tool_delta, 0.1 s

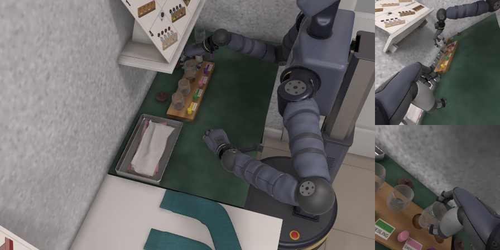R -49 1273 1325, -17 99 4, -96 -17 22, 45, tips 15 15 124, 24 76 125, 6 75 125, -10 43 56, -22 41 51. L 54 1216 848, -11 94 33, 29 35 -89, 40, tips 15 -19 124, 21 -74 125, 4 -74 126, -13 -75 122, -28 -77 110. Base. Camera 1372, -4 79 61, 100 5 0

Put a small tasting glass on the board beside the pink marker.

R509498506500500500485t501515498i499492499m500493498r500500500l500500500 L500500500500500500499t500499500m500500500l500500500 B500500500
